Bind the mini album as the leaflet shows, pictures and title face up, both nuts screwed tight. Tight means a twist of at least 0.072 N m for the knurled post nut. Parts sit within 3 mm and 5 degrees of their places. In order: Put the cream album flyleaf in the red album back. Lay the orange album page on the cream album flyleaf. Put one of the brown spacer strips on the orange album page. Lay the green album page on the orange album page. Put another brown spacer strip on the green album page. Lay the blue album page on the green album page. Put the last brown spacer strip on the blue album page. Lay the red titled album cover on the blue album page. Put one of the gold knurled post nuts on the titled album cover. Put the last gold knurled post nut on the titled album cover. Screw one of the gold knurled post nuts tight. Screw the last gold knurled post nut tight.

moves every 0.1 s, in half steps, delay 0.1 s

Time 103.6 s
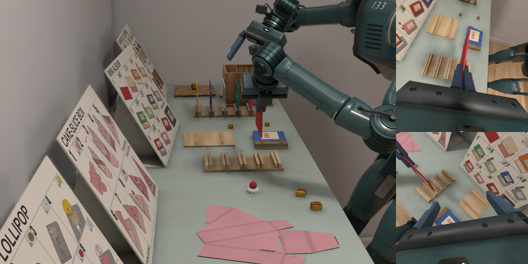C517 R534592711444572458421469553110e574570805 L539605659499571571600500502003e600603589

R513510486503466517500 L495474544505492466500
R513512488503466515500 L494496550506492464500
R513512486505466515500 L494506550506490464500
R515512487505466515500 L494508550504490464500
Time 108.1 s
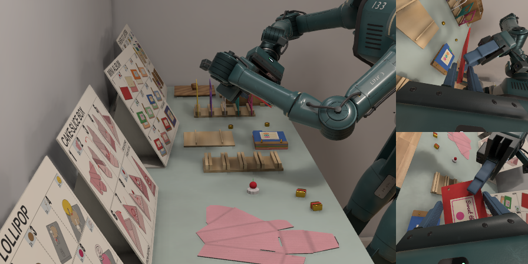C517 R539608694468560426426436480093e577577807 L535603690536546582563424515026e579604615

L478470432495502503500
R502504502500502498500 L487484426490508508500e492460461
R506512509500504492500 L507512438482512517500e501464455
R510522519501506484500 L523530452475516521500e510468451
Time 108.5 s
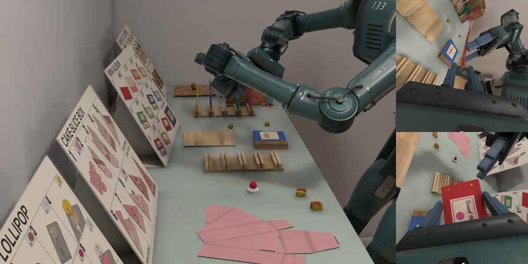C517 R539609695469560427424438481093e578577807 L532601676536554576568429518026e578596607

R517534528503508474500 L528536455473518523500e513474456
R520544533505512468500 L528538455473516521500e515478458
R521546535503514466500 L526538454473516521500e517474457
R523548536503512466500 L526536454475518523500e519478461
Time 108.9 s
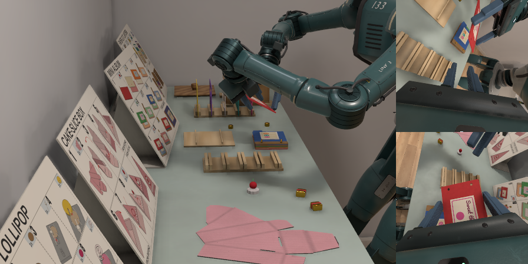C517 R543616701476567430413453486093e580577810 L538608667534571561580443521026e580592600

R523548538503512466500 L526536454475518523500
R525548538504512464500 L528536455473516523500
R525548538506512464500 L526534454473516523500
R523546536505512466500 L526534454473518521500
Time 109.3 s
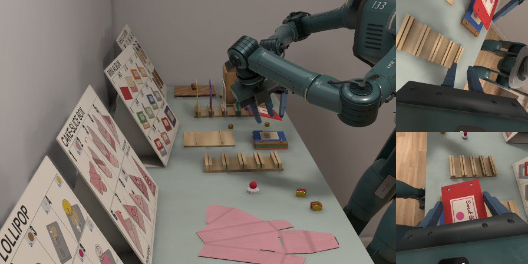C517 R548628710489574434402481494093e585579814 L544616657525589539592465519026e587588590

R522548533505512468500 L524534454473518521500
R517546526503510474500 L524534456473516521500
R509542514501506486500 L524534456473516523500
R503532505 L524532456475516523500
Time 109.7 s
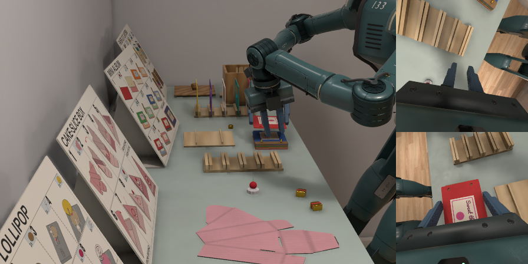C517 R552637715499577436400499501093e588581815 L549624647514597518598484513026e592587584

R502518500 L524530456475516521500
R500506500 L520526463478514518500
L514518474485510513500
L507510485491506506500
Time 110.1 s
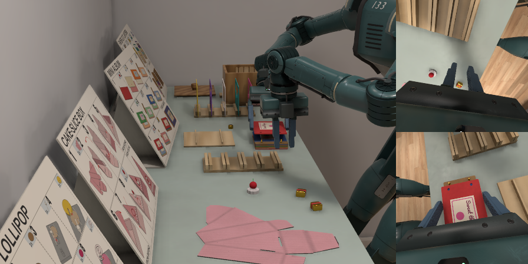C517 R552640715498577436400499501093e588582815 L553629639501600502600499504026e598586580

L504504493
hold
hold
hold
R501502488500500498500
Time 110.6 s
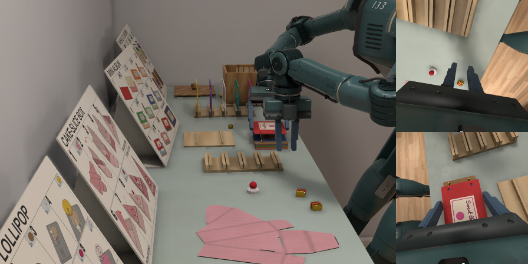C517 R552640715498577436400499501093e588582815 L554630638500600500600500503026e599585579

R501504476
R502506472
R501506476
R501506486
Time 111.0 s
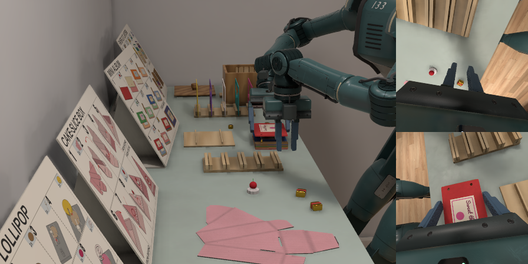C517 R552641711499577436400500501093e585584811 L554630638500600500600500503026e599585579

R499508494
R500510500
R500510500
R500508500
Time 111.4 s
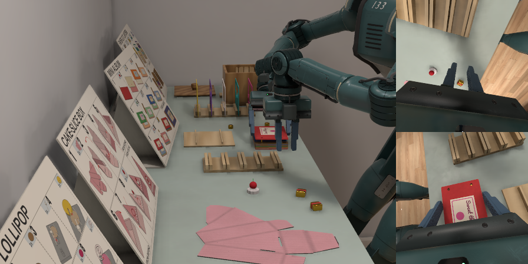C517 R552642709499577436400500501093e584585811 L554630639500600500600500503026e599585579

R500506500
hold
hold
R500500500
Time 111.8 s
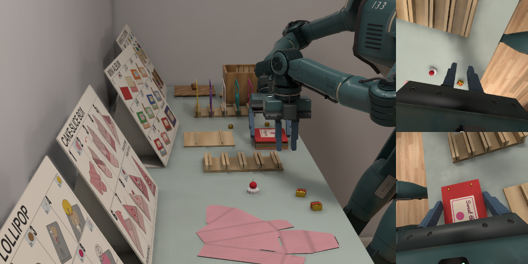C517 R552644709499577436400500501093e585586810 L554630639500600500600500503026e599585579

hold
hold
R500502500
hold
R500504500
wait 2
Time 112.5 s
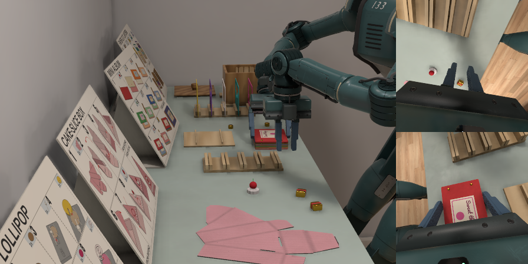C517 R552644709499577436400500501093e585586810 L554630639500600500600500503026e599585579

hold
R500500500500500500510
R500500500500500500509
hold
hold
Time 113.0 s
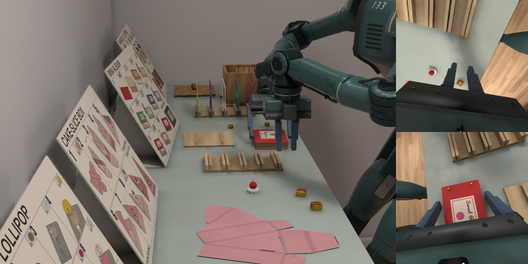C517 R552644709499577436400500501102e585586810 L554630639500600500600500503026e599585579

R500490502500500500508
R499472506
R500458520504500499460
R503456546516498499460
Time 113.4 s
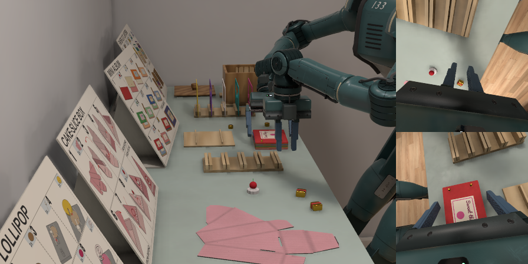C517 R552640710499577436400500501110e585583812 L554630638500600500600500503026e599585579

R504466568527498500460e511452527
R505486583535498501460e511456523
R506500589537498500460e512464519
R505504591539498498460
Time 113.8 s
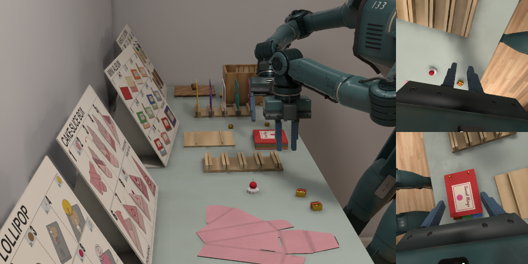C517 R553635725499588453400499500075e588574817 L554630638500600500600500503026e598586579

R505504593539498498460
R505504593541496500500
R505502591539496500500
R502502586537498500500
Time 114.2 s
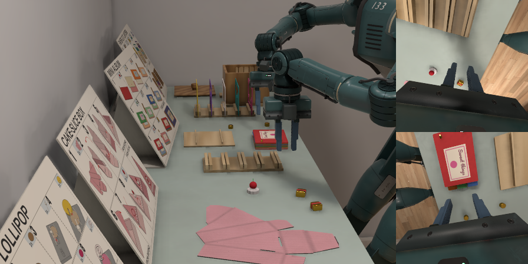C517 R554636745500598480400500498039e591570821 L554630639500600500600500503026e598586579

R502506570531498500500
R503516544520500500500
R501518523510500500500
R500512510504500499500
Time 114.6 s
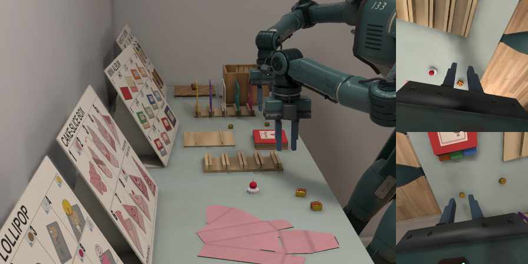C517 R554638758500600498400500497031e593569822 L554630638500600500600500503026e598586579

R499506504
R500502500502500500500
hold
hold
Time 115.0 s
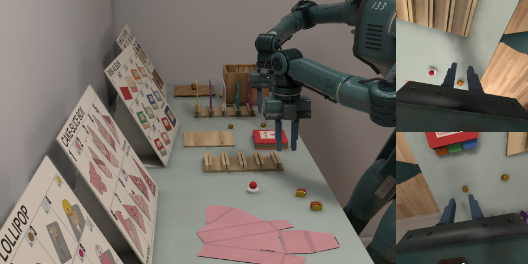C517 R554639758500600500400500497031e592569821 L554630639500600500600500503026e598586579

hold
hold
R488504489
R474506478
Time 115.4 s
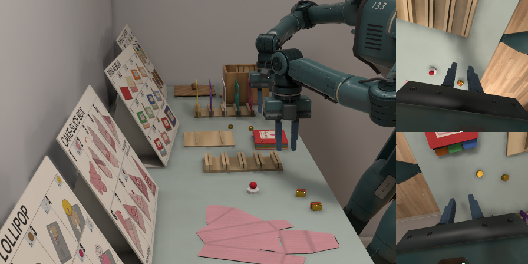C517 R554639758500600500400500497031e591570821 L554630639500600500600500503026e598586579

R460510467
R451512461
R456510466e458504465
R469506475
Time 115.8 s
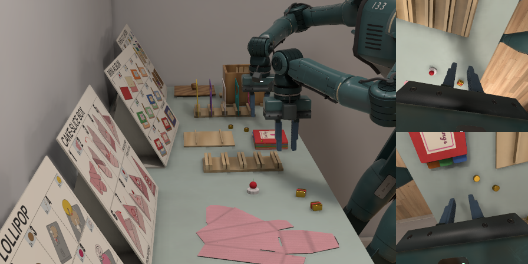C517 R545641751500600500400500497031e582572813 L554630638500600500600500503026e598586579

R483504486
hold
hold
R500500500
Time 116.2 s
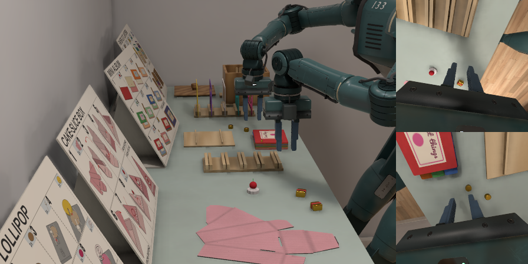C517 R542642749500600500400500497031e580572811 L554630639500600500600500503026e599585579

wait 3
R490506492
R479514483
R476522480
R479528483
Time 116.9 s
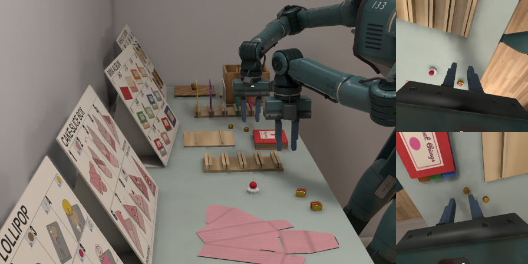C517 R539644746500600500400500497031e577574808 L554630638500600500600500503026e599585579

R488532491
R497530497
R500518500
hold
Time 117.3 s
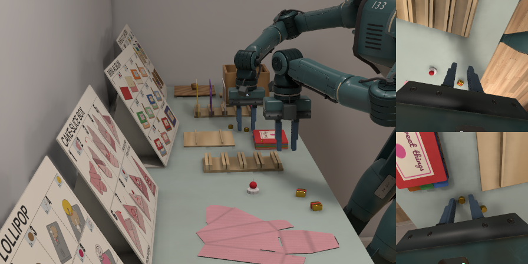C517 R537649745500600500400500497031e576576806 L554630639500600500600500503026e599585579

hold
R500504500498500500479
hold
hold
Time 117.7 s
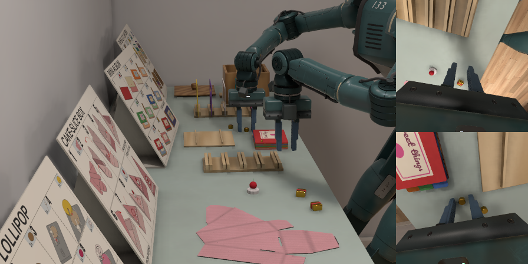C517 R537650745500600500400500497023e576576806 L554630638500600500600500503026e599585579

hold
hold
hold
R500504500500500500495
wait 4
R500486500
R500466500500494500500
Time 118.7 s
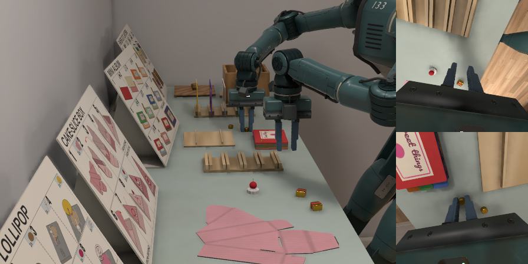C517 R537650745500600500400500497014e576576806 L554630638500600500600500503026e599585579

R499434496500460500500
R501420486500422500500
R506438452500406500500
R514466417500402500500
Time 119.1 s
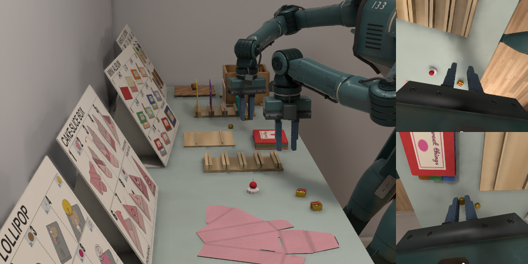C517 R537636742500600499408500461014e574570805 L554630639500600500600500503026e598585579

R516486397502402500500e447488430
R517494393500402502500
R515500393498402502500
R514502395498402500500
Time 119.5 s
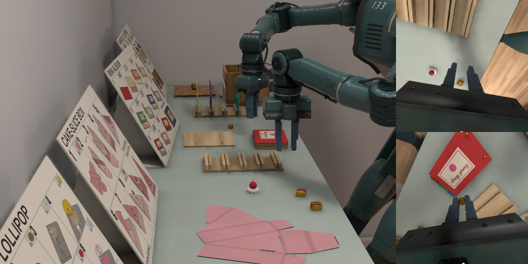C517 R541633721500600500457500410014e564569789 L554630638500600500600500503026e598585579

R515504399500402500500
R515510411500402502500
R510522443500402502500
R503532474500404502500
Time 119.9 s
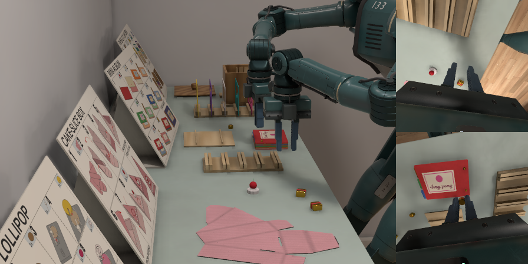C517 R544635701500600500529500404014e558570773 L554630638500600500600500503026e598585579

R499524494498406502500
R500508500500416500500
R500500500500444500500
R500498500500472500500
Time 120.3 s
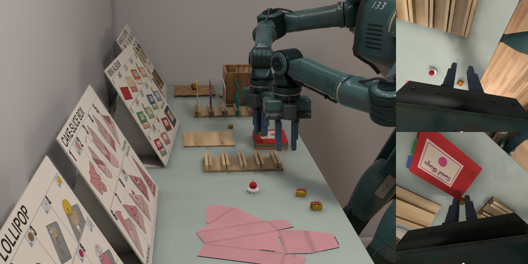C517 R544639699500600500577500436014e558570772 L554630639500600500600500503026e598585579

R500500500500490500500
hold
R500500500
hold
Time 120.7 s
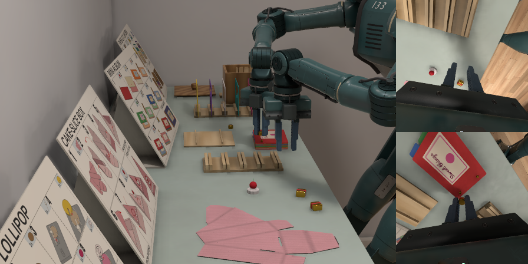C517 R544639699500600500584500446014e558570772 L554630639500600500600500503026e599585579

hold
R501508504
R504514509
R505518513
R504516511
R503512507
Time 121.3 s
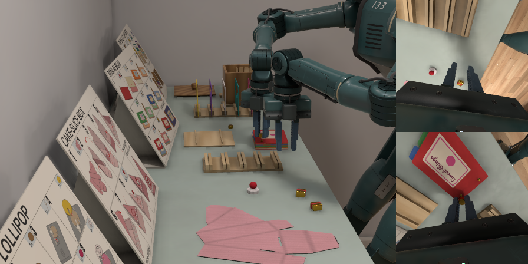C517 R544642701500600500584500446014e559572773 L554630639500600500600500503026e599585579

hold
R500500500
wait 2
R500502498500504500500
R500504498500510500500
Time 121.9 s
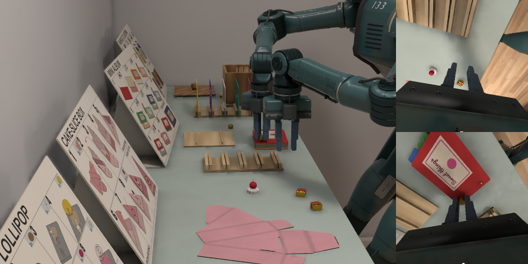C517 R545643702500600500584500446014e559572774 L554630638500600500600500503026e599585579

R500506500500522500500
R500504500500532500500
R500504500500538500500
R500504500500538500500
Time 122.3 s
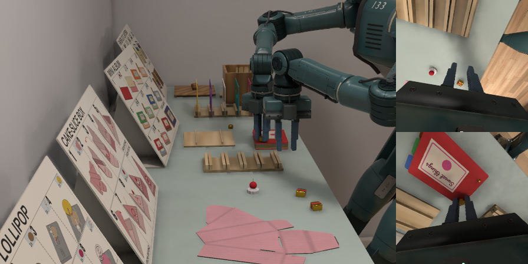C517 R545644702500600500573500431014e559573773 L554630639500600500600500503026e599585579

R500504500500536500500
R500504500500536500500
R500504500500538500500
R500504500500536500500
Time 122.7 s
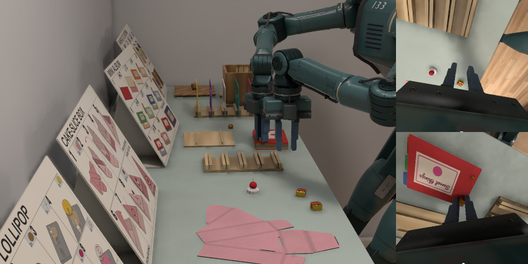C517 R545644702500600500551500414014e559574773 L554630639500600500600500503026e599585579

R500504500498522500500
hold
hold
R500504500500546500500
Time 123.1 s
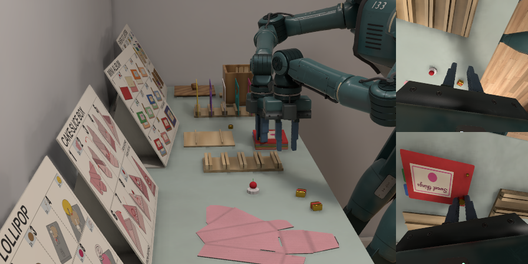C517 R545644702500600500539500408014e559575774 L554630639500600500600500503026e599585579

R500504500500592500500
R500504500500610500500
R500504500498612498500
R500504500498612498500
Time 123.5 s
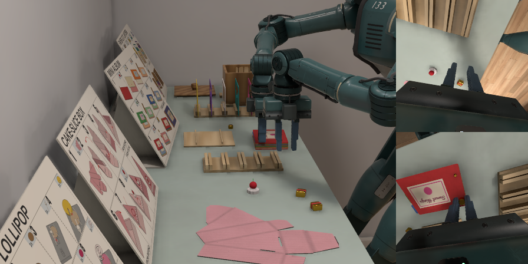C517 R545644701499600500477500403014e560577774 L554630639500600500600500503026e599585579

R500504500500612500500
R500504500500614500500
R500506500498614498500
R500506500498612498500
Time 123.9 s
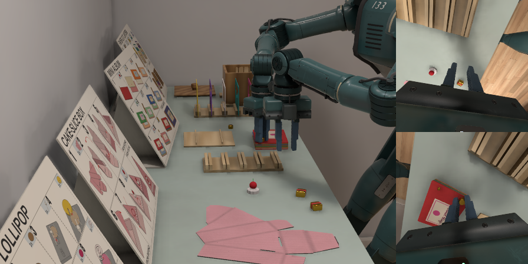C517 R545644701499600500413499451014e561581774 L554630639500600500600500503026e598585579

R500506500500612498500
R500506500500612498500
R500506500500614500500
R500506502500612500500
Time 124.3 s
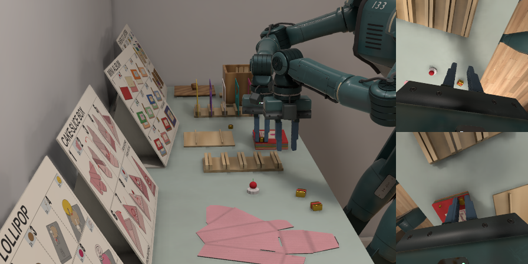C517 R545644701500600500405500531014e562585774 L554630639500600500600500503026e599585579

R500506502498612498500
R500506502498614498500
R500506502500614498500
R500506502500612498500
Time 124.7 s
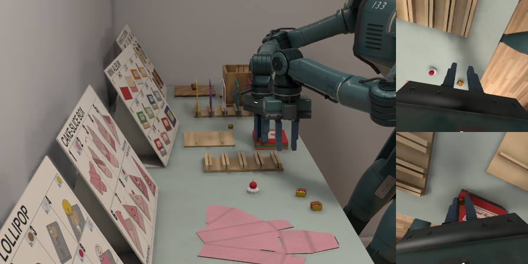C517 R544644701500600499458500591014e564589774 L554630638500600500600500503026e599585579

R500506502500612498500
R500506502500612498500
R500506502500612498500
R500506502500612498500
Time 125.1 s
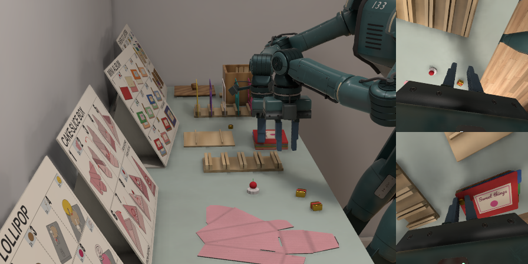C517 R544644701500600500538501592014e566594773 L554630638500600500600500503026e599585579

R502506502500606498500
R502504502500568500500
R502502502500526500512
hold
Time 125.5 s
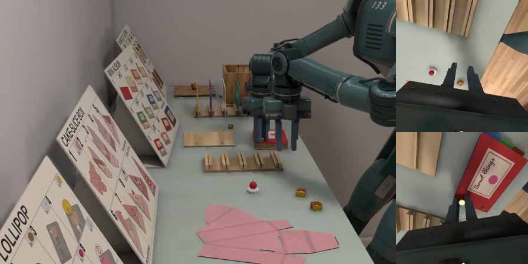C517 R544644701499600500584501554016e568598773 L554630638500600500600500503026e598585579

hold
hold
hold
hold
R500482500
